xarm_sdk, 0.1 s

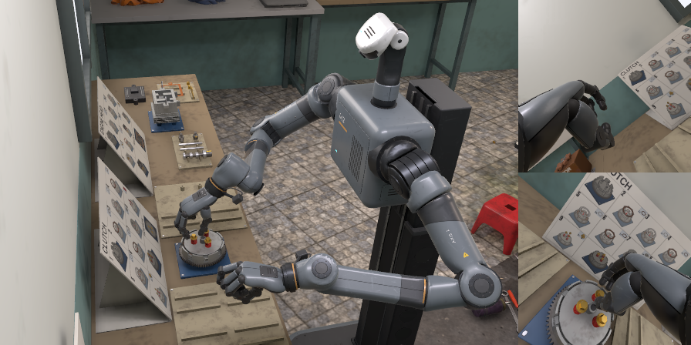R 552 -43 100, 5 1 -100, 100 3 5, 23, tips 17 27 124, 25 67 124, 6 66 125, -13 40 66. L 529 306 198, 64 -12 -75, -74 14 -66, 13, tips 17 -26 108, 26 -67 110, 6 -44 75, -13 -40 67. Base. Camera 731 1221 1154, -23 -80 -55, -97 25 4
right.set_servo_cartesian([552.5, -42.9, 99.5, 177.2, -0.6, 92.0])
right.set_gripper_position(201)
right.move_thumb(16.7, 27.5, 124.0)
right.move_index(25.4, 67.0, 124.1)
right.move_middle(5.6, 66.3, 124.5)
right.move_ring(-13.1, 40.4, 66.4)
left.set_servo_cartesian([529.4, 305.9, 197.7, -139.0, -0.2, -100.6])
left.set_gripper_position(117)
left.move_thumb(17.2, -25.7, 108.1)
left.move_index(25.8, -67.0, 109.5)
left.move_middle(5.6, -43.8, 75.0)
left.move_ring(-13.1, -40.1, 66.7)
base.move(0.0, 0.0, 0.0)

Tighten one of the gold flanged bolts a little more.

right.set_servo_cartesian([551.5, -43.0, 102.1, 177.2, -0.6, 102.3])
right.set_gripper_position(200)
right.move_thumb(16.6, 27.5, 124.0)
right.move_index(25.2, 67.0, 124.1)
right.move_middle(5.6, 66.2, 124.5)
right.move_ring(-13.2, 40.5, 66.2)
left.set_servo_cartesian([529.3, 305.7, 197.8, -139.0, -0.2, -100.6])
left.move_thumb(17.2, -25.8, 108.0)
left.move_index(26.0, -67.1, 109.5)
left.move_middle(5.6, -43.8, 75.1)
left.move_ring(-13.3, -40.1, 65.9)
